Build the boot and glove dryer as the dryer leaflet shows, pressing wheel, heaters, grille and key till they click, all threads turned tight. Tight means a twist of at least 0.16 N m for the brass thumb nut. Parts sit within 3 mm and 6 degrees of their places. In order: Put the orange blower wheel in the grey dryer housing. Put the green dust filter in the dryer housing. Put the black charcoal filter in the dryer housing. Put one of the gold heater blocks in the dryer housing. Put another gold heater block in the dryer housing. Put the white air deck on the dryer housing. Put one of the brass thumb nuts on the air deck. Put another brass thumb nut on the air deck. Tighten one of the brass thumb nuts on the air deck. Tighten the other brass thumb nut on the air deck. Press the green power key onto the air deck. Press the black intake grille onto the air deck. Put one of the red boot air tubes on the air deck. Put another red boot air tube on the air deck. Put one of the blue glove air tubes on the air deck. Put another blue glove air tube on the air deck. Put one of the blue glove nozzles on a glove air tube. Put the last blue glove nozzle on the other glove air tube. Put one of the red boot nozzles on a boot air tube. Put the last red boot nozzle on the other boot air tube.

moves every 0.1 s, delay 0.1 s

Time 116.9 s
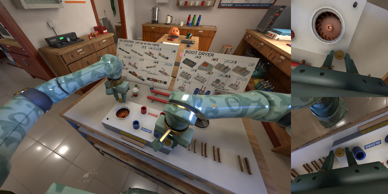C544 R523603288501600501407501536035e595546287 L466602345501600501401501513035e406559305

R499499499500449501500 L500499500500449499500
R500499500500450500500 L500500500500450499500
R500499500500450500500 L500500499500450500500
R500500499500450501500 L500499499500450500500
R500500499500450501500 L500499499500450499500
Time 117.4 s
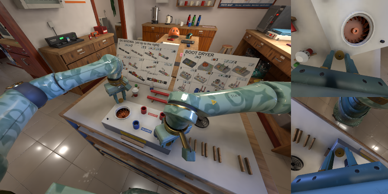C544 R523603288500600501418501443035e595538287 L466602345501600501433501425035e405553305

R500499499500449500500 L500499499500449499500
R500499499500449500500 L500499500500450499500
R500500499500450501500 L500499500500450499500
R500500500500450501500 L500500499499449500500
R500499499500450500500 L500499499499450500500
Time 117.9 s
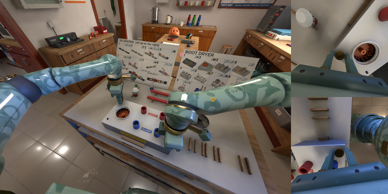C544 R523603288500600500501500400035e593530287 L466602345501600501524501403035e404548306

R500499499500450500500 L500499500500450499500
R500500499500450500500 L500499500500450499500
R500500500500449500500 L500499499500449499500
R500499500499449501500 L500499499500449499500
R500499499499450501500 L500500499500450499500
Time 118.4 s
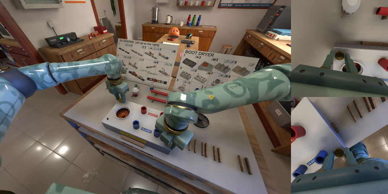C544 R523603288501600500584499445035e591524287 L466602345502600501594499466035e403542306

R500499499500454500500 L501500499500454500500
R500500499500462500500 L500499500499462500500
R500500500500474500500 L500499500500474499500
R500500500500488500500 L500499500500488500500
R500499499500497500500 L500500499500497500500
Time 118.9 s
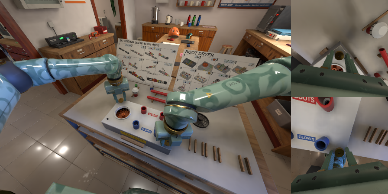C544 R523603288501600499599499511035e589520287 L466602345502600502594498534035e404538306

hold
hold
R500500500500500500494 L500499500500500500494
hold
L500499499500501500494
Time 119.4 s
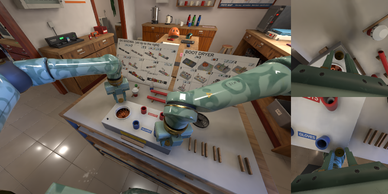C544 R523603288501600499599499512029e589520287 L466602345502600501594498535029e404538306

R500499499500500500494
L500499499500500500500
R500499499500500500494
L500499499500500500494
hold
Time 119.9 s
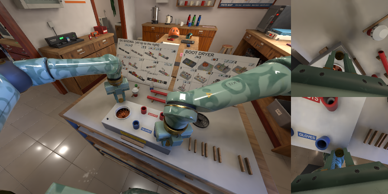C544 R523603288501600499599499512025e589520286 L466602345501600501594498535026e404538306

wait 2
R500499499500505500500 L500499499500504500500
R500499499500516500500 L500499499500515500500
R500499499501528500500 L500499499500528500500
R501499499501540499500 L500500499500540501500
R501499499500547499500 L500500499501548501500
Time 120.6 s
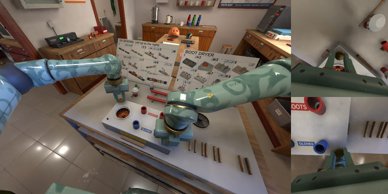C544 R523603288501600500596499472025e590522287 L466602345501600501600499495026e404541306

R501499499500550499500 L500500499501550501500
R501499499500551498500 L499500499500550501500
R501499499500551498500 L499500499500550501500
R501499499500551499500 L499500499501550501500
R501499499500550499500e503516501 L499500500501551501500
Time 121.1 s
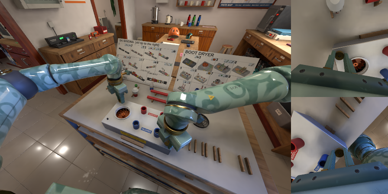C544 R523603288500600500521500402025e592528287 L467602345502600501544500410026e404546306

R501499499500550498500 L499500500501551501500
R501499499499551499500 L499500500501550501500
R501499499500551499500 L499500500501550501500
R501499499500551499500 L499500500501551501500
R500499499499551499500 L499500501501551501500
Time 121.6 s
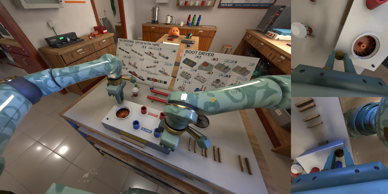C544 R523603288500600500438500421025e594536287 L467602345502600501458501409026e404552305

R500499499499550498500 L499500501501550501500
R500499499500550499500 L499500501501550501500
R500499499500551499500 L499500501501550501500
R500499499500551499500 L500500501501550500500
R500499499500551499500 L500500500501551500500e503515497
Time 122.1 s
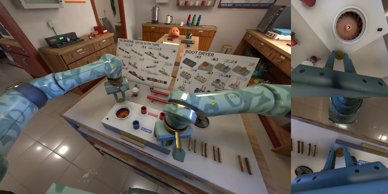C544 R523603288500600499400500507025e595544287 L466602345501600501402502483026e405557305

R500499499500550499500 L500500499501551500504
R500499500500550499500 L500500499501550500500
R500499500500551499500 L500500499501550501500
R500499500500551499500 L500500500501551501500
R500499500500547499500 L500500500500547501500
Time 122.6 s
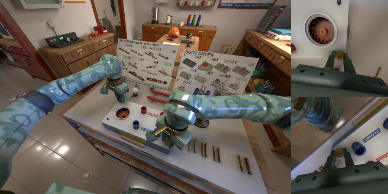C544 R523603288500600500450500587025e595554286 L467602345502600501431500572025e407564304

R500499500499538499500 L499500500501537501500
R500499500499526499500 L499500500501526501500
R500499500500512499500 L499500500500513501500
Le502505499
hold
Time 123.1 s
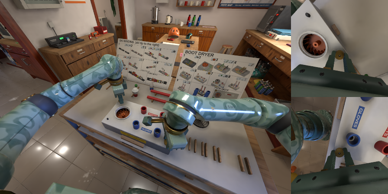C544 R523603288500600500489500599025e594557285 L466602345502600501466500594025e409567303

hold
hold
R500499500500500500510 L499500500500500500510
hold
hold
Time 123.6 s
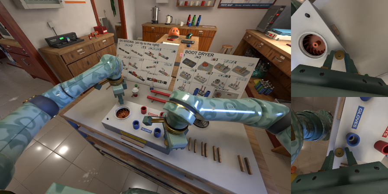C544 R523603288500600500490500599035e595557285 L466602345502600501466500594035e409568303

hold
R500500499500495499500 L501499499501495500500
R500500499500484500500 L500500500500484500500
R500499499500472500500 L500500500500472500500
R501499499500460500500 L500499499500460500500
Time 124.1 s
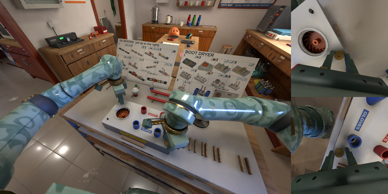C544 R523603288501600500466501594035e595555286 L466603345501600501445500583035e408566304

R500500500500452501500e500487502 L500499499500452500500
R500500500500450501500 L500499500500450499500
R500499499500450500500 L500499500500450499500
R500499499500450500500 L500499499500449500500
R500499499500450501500 L499499499499449500500
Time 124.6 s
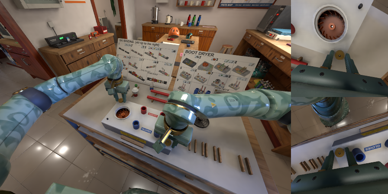C544 R523603288501600500404501527035e595546287 L466602345501600501400501503035e406559305

R500499500500450501500 L500499500499450499500
R500500500500450501500 L500499500500450499500
R499500499500449501500 L500499499500450500500
R500499499500449501500 L500499499500450500500
R500499499500450501500 L500499499500449500500
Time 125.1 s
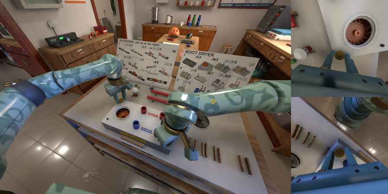C544 R523603288500600500424500435035e594537287 L466602345501600501441501419035e404552305

R500500499500450501500 L500500499500449499500
R500500500500450500500 L500500500499450499500
R500499500500450500500 L500499500499450499500
R500499499500450501500 L500499499500450500500
R500499499500450501500 L500499499500450500500
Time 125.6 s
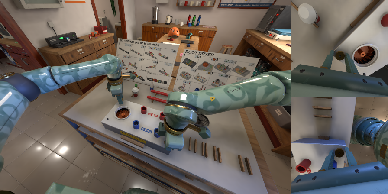C544 R523603288500600500510500400035e593530287 L466602345502600501534500406035e404547306

R500500499500449501500 L501499499499449499500
R500500500500449501500 L500499499499449499500
R500499499500450501500 L500500500499450500500
R500499499500450501500 L500500500500450500500
R500500500500449501500 L500499500500450500500
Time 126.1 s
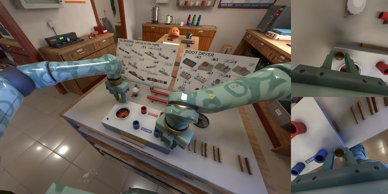C544 R523603288500600500588500452035e591523287 L466602345502600501597498475035e404541306

R500499500500453500500 L500499499500453499500
R500499499500462500500 L500499499500462499500
R499500499500474500500 L500499500500474500500
R500500499500488500500 L500499500500488500500
hold
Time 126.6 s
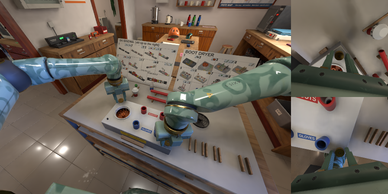C544 R523603288500600499599500511035e589520286 L466602345502600501594498535035e404538306

L500500499
hold
hold
R500500500500500500494 L500499499500500500494
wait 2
R500499499500500500494 L500500500500500500494
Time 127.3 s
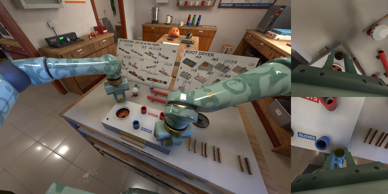C544 R523603288500600499599500511029e589520286 L466602345502600501594498535029e404538306

hold
R500499499500500500494 L500500500500500500494
hold
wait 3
R500499499500501500500 L500500500500501500500
R500499499500510500500 L500500500500509500500
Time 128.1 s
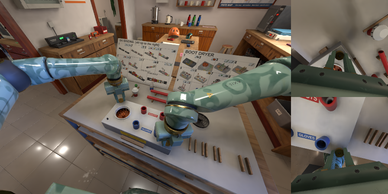C544 R523603288500600499599500511025e589520286 L466602345502600501594498534025e404538306

R500499499500521500500 L500500500500521500500
R500499499500534499500 L500500500500535500500
R500499499500545499500 L500500500501545501500
R500499500500550499500 L500500500501549501500
R500499500500550499500 L500500500501551501500
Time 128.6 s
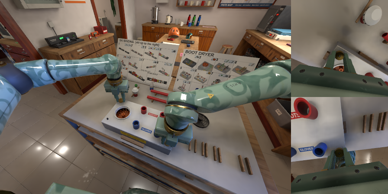C544 R523603288500600500583500445025e591524287 L466602345502600501595498467025e404542306

R501499499500551499500 L500500500501551501500
R501499499499551498500 L500500500501550501500
R501499499499550498500 L500500500501550501500
R501499499499549499500 L499500500502550501500
R501499499499539499500 L499500500502539501500
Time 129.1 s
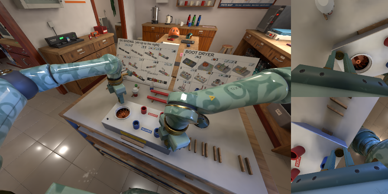C544 R523603288500600500512500401025e593530287 L467602345502600500535500406025e404547306

R501499499499526499500 L499500500501525501500
R501499499499519499500 L499500500501518500500
R501499499499517499500 L499500500501516500500
R501499499499516499500 L499500500501516501500
R501499499499517499500 L499500500501518501500
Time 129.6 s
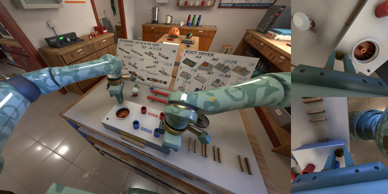C544 R523603288500600500466500406025e594533287 L466602345502600501490501400025e404549305

R501499499499528499500 L499500500501528500500
R501499499499542499500 L499500501502541500500e501513498
R501499499499549499500e503516499 L499500501502548501500
R501499499499550498500 L500500501502550501500
R501499499499550498500 L500500501502551500500
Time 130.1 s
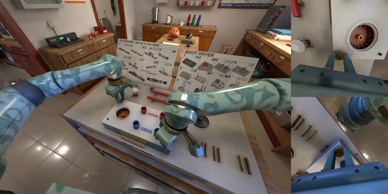C544 R523604289500600500413500451025e595540287 L467603345502600501428502431025e405555305

R500499499499551499500 L499500501502550500500
R500499499500551499500 L500500501502550500500
R500499499500550499500 L500500501502550500500
R500499499499550499500 L500500501502550501500
R500499499499550499500 L500500501501551501500
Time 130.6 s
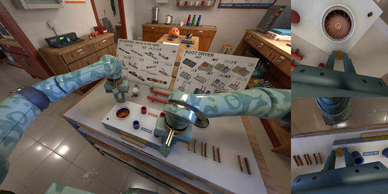C544 R523604289500600500410500545025e595549286 L466603345502600501402502520025e406560304

R500499499499550499500 L500501500501551501500
R500499499499550499500 L500501500501549500500e504515498
R500499499499543499500 L500501500501542500500
R500499500499533499500 L500500500501533500500
R500499500499519499500 L500500500501520500500
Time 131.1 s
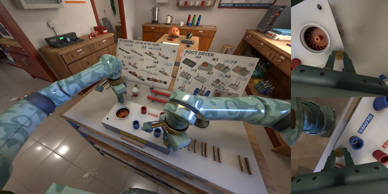C544 R523603288500600500478500598025e595556285 L466602345503600501453500588025e407566303

hold
hold
R500499500500500500510 L500500500501500500510
hold
hold
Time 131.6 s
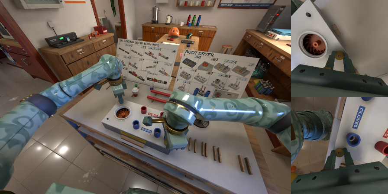C544 R523603288500600500489500599035e595557285 L466602345503600501464500593035e408566303

hold
R500500499 L500500500500499500500
R500500499500491500500 L500500500500490500500
R500500499500478500500 L500499499500478500500
R500499499500465500500 L500499499500466500500
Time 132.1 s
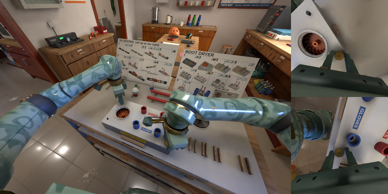C544 R523603288500600499478501598035e595555286 L466603345503600501454500589035e407565303

R500499499500455501500 L500499499499456500500
R500500500500451501500 L500499500499451500500
R500500500500450501500 L500499500499450500500
R500499499500450501500 L500499500500449499500
R500499499500450501500 L500499499500449499500e497492500
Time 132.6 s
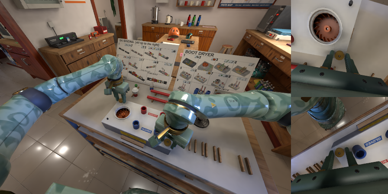C544 R523604288500600499411501545035e595546287 L466603345502600501402502521035e405558304

R500500499501450501500 L500499499499450500500
R500500500501450501500 L500500499499450500500
R500499500500449501500 L500500499499450500500
R499499499500449501500 L500499500499450499500
R500499499500450501500 L500499500499449499500
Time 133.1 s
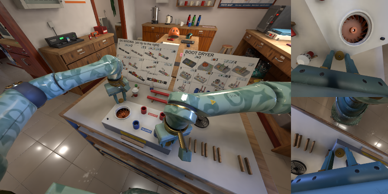C544 R523604288500600499413500452035e594538287 L466603345502600500427502431035e404553305

R500499499501450501500 L500499499499449500500
R500500500501450501500 L500499499499450500500
R500500499500450501500 L500499499499450500500
R500499500500450501500 L500499500499450500500
R500499500500449501500 L500499500499450499500
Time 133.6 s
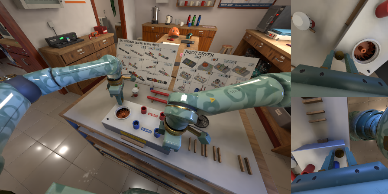C544 R523604288500600500490500400035e593530287 L466603345502600500517500401035e404548306

R500500499500450501500 L500499499499450499500
R499500499501450501500 L500499499499450500500
R500499499501449501500 L500499500499449500500
R500499499500449500500 L501499500499449500500
R500499500500450500500 L500500499499450500500
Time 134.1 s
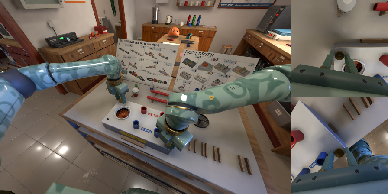C544 R523604288499600500577500437035e591524287 L466603345503600500591497459035e403542306

R500499500500451501500 L500500499499451499500
R500500499500457501500 L500499500500457499500
R500500499500467501500 L500499500500467500500
R500500500500481500500 L500499500500481500500
R500499500
